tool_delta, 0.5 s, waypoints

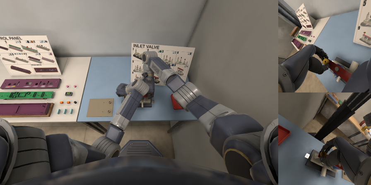R 69 687 355, 0 100 0, -2 0 -100, 16, tips 15 31 124, 24 61 125, 6 63 125, -9 40 59, -21 40 53. L -86 686 352, 0 100 -1, 85 0 -52, 16, tips 15 -32 124, 24 -62 126, 6 -62 125, -9 -40 59, -21 -40 53. Base. Head 0 62. Camera 817, 0 88 47, 100 0 0

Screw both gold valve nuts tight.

R499502499500501612485t502520493i498490497m500491497r499502498l500502498 L500500501500501611485t502482493i498512495m500509497r499499499l500499499 B500500500 E499500
